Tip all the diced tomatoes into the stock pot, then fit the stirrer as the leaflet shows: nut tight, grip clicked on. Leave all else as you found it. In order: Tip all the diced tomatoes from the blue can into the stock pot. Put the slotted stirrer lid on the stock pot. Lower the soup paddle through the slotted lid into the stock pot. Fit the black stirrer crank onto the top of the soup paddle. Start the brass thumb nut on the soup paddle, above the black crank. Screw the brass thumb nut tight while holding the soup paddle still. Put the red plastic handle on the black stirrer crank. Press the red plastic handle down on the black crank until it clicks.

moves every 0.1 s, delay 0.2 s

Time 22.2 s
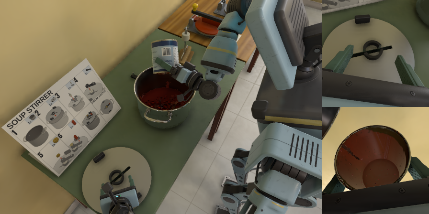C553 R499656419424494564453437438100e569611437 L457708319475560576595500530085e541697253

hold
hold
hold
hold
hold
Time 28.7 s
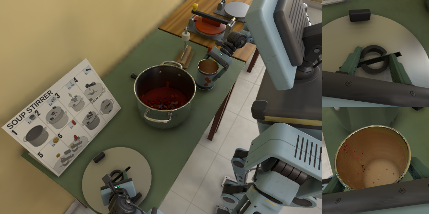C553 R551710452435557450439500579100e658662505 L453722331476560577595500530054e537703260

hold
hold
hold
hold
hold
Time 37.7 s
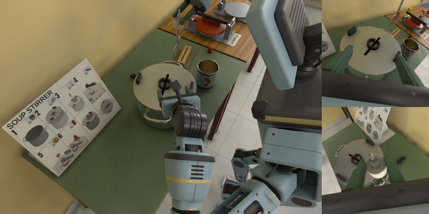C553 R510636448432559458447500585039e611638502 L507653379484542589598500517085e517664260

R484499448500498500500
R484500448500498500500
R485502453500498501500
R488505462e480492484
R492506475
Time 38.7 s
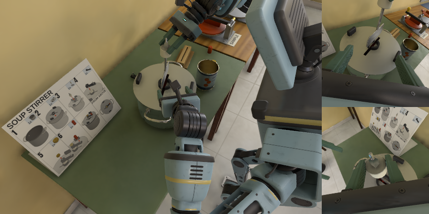C553 R499638413432559455445499583039e590631488 L507653379485542589599500517085e517665261

hold
R500501499
R499503499500499499500
R499508498
R499513498500499499500
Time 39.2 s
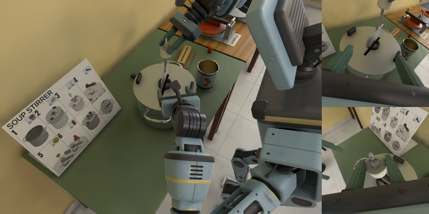C553 R499639412433559455444500583039e589631488 L507653379485542589599500517085e517665261

R500518499
R500521500
R500526500
R500530500
R501534500
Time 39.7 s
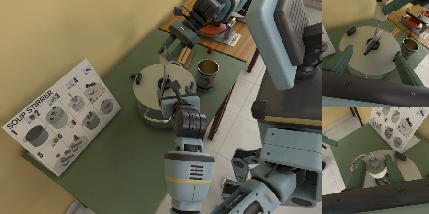C553 R499649412434559455444500583039e589637489 L507653379485542589599500517085e517665261

R501536500
R500536500e501516504
R500532500e501513503
R500524500e501510502
R500515500
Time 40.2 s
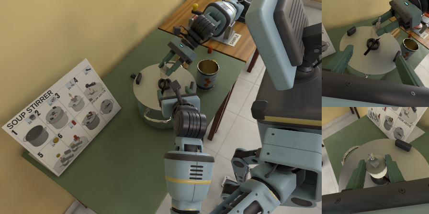C553 R499668412434559454444500583039e590646492 L507654379485542589599500517085e517665261

R500508500
hold
hold
hold
hold
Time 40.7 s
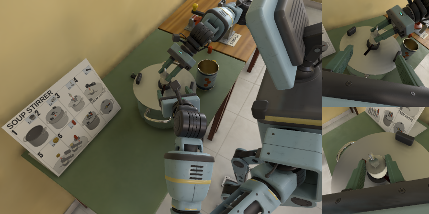C553 R499672412434559454443500582039e590648492 L507653379485542589599500517085e517664261

hold
R500499500
hold
hold
hold
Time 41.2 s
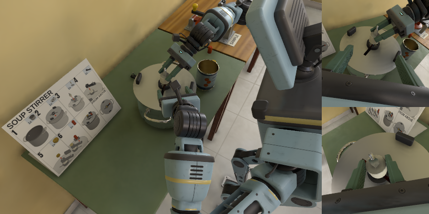C553 R499672412434559454443500582039e590647492 L507653379485542589599500517085e517664261

R500501500501499501500
R501504500
R501507500
R500509500
R500510500
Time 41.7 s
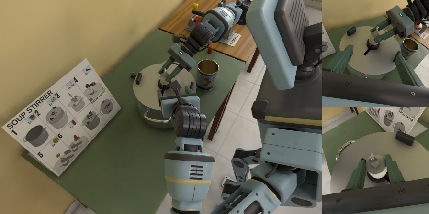C553 R499674412434559454443499582039e590648492 L507653379485542589599500517085e517664261

R500510500
R500508500
R501506500
hold
hold
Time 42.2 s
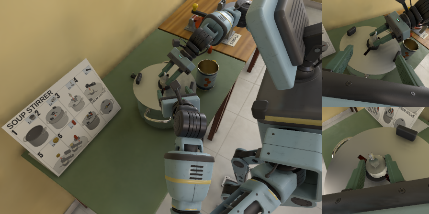C553 R499678412434559454443499582039e590651492 L507653379485542589599500517085e517664261

hold
hold
hold
hold
R500501500500500500536
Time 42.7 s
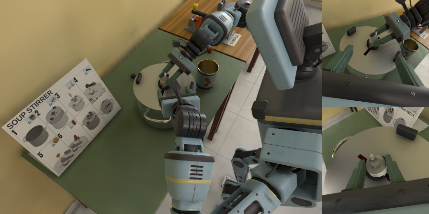C553 R499678411434559454443499582039e590651492 L507653379485542589599500517085e517664261

hold
hold
hold
hold
hold
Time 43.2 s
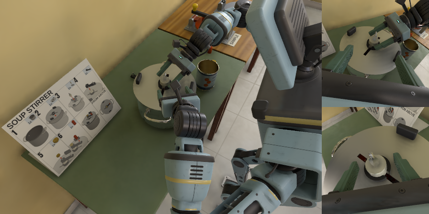C553 R499679412434559454443499582075e590652492 L507653379485542589599500517085e517664261

R501498501
R504495503
R508489507
R512483511
R509481517500500500485
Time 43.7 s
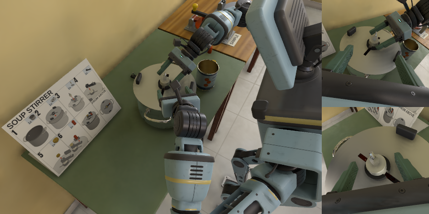C553 R501676413434559454443499582075e592650494 L507653379485542589599500517085e517664261

R500483524500501500500
R488488531e509494505
R477492535500502500500
R471496539
R469499540500502501500
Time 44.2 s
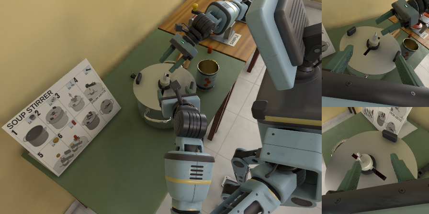C553 R498669427433559455444499583060e597648497 L507654379485542589599500517085e517665261

R469503540500502501500
R469507539500503500500
R469512538
R471518536500502501500
R474525534500503501500
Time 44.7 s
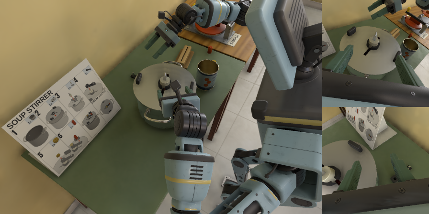C553 R481671448431559457447500585060e592653494 L507653379485542589599500517085e517665261

R478532529
R481537525500502500500
R484542521500503500500
R487545516500503501500
R490545512500502501500
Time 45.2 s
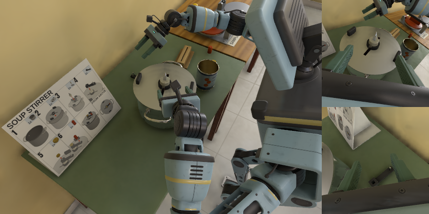C553 R469689463429558460451500587060e585663489 L507653379485542589599500517085e517665261

R493539510500502500500
R495527506500502500500
R498516503
R499507501
hold
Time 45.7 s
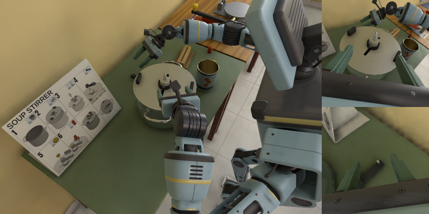C553 R465706467428557462453500588060e583673484 L507653379485542589599500517085e517665261

hold
hold
R499503499
R497507498
R493513496
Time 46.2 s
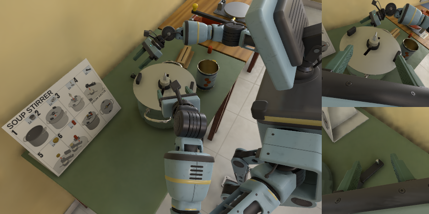C553 R465707468428557462453500588060e582673484 L507653379485542589599500517085e517665261

R490517495
R490521494
R491521495
R492519495
R493515496
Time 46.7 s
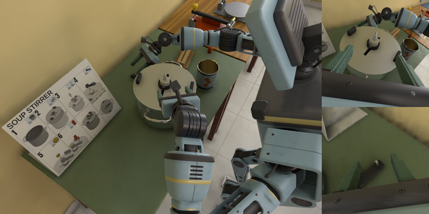C553 R461717465428557462453500588060e577678477 L507653379485542589599500517085e517665261

R495511498
R497507499
hold
hold
R500500500500500500460
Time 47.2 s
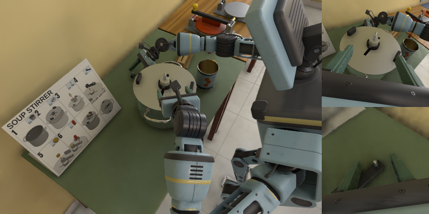C553 R458722464428557462453500588060e574680471 L507653379485542589599500517085e517665261

R500500500500500500460
R500500500500500500460
R500500500500500500460
R500500500500500500470
hold
